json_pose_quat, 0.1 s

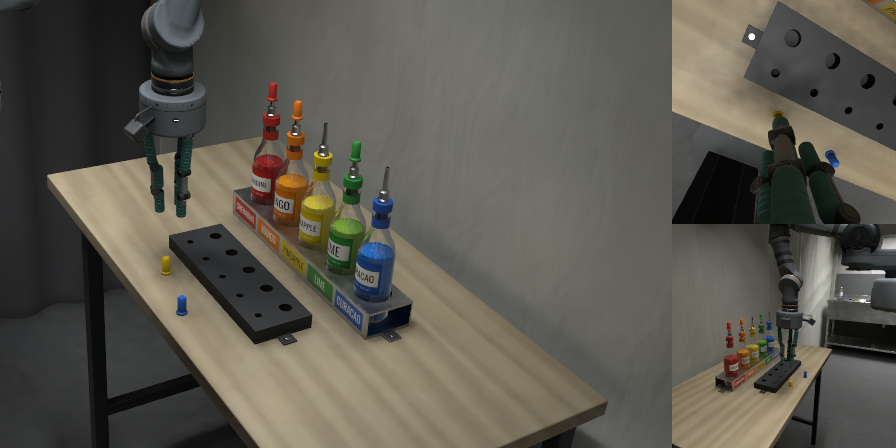R 437 41 125, 1 0 -100, 94 -34 1, 27. Camera -137 -1221 883, 51 71 -49, 84 -54 9
{"arm": {"position": [0.437, 0.041, 0.125], "rotation": [0.001, 0.818, 0.575, 0.005], "gripper": 0.027}}

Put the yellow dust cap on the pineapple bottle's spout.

{"arm": {"position": [0.421, 0.036, 0.085], "rotation": [0.003, 0.817, 0.576, 0.004]}}
